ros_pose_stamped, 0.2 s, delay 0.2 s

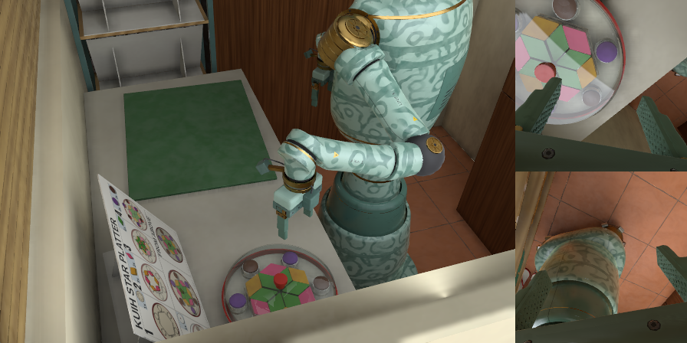R 293 -175 -7, 0 1 -100, 0 -100 -1, 110. L -20 560 178, 0 0 -100, -14 -99 0, 80. Base. Camera -380 1249 1034, 41 -61 -67, -83 -56 0
right_pose: {position: {x: 0.2935, y: -0.1749, z: -0.0074}, orientation: {x: -1.000, y: 0.001, z: -0.002, w: 0.006}}
right_gripper: {position: 0.1100}
left_pose: {position: {x: -0.0203, y: 0.5596, z: 0.1778}, orientation: {x: 0.998, y: -0.069, z: 0.000, w: 0.001}}
left_gripper: {position: 0.0799}
base: {forward: 0.0000, left: 0.0000, turn_left: 0.000}

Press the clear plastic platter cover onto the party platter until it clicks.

finished: true
